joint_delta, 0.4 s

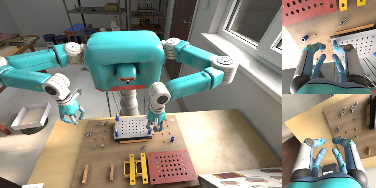R joints 73 77 -64 135 94 -87 53, 337 -268 145, 0 0 -100, 93 36 0, 28, tips 0 -21 123, 21 0 124, 0 21 123, -21 0 123. L joints 90 46 -80 111 -88 82 23, 408 115 124, 0 0 -100, 50 -87 0, 28, tips 0 21 124, 21 0 123, 0 -21 123, -20 0 123. Torso joints 378. Base. Camera 767 -1 671, -73 10 -67, 12 99 1

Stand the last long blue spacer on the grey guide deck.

R500500500500500500500499t500500500i500500500m500500500r500500500 L436602487494470469383501t500500500i501500500m500500500r500500500 B500500500
